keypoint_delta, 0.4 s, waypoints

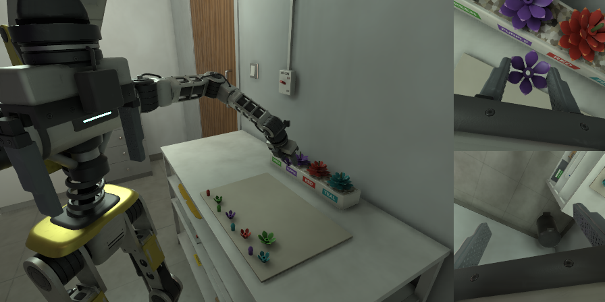R -152 133 247, 0 100 0, 38 0 92, 110. L 233 460 899, 40 84 36, 66 0 -75, 49. Base. Camera 583, -2 41 91, 100 5 0

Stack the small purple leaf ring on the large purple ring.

R500500500 L558474567496498513496498500 B500500500
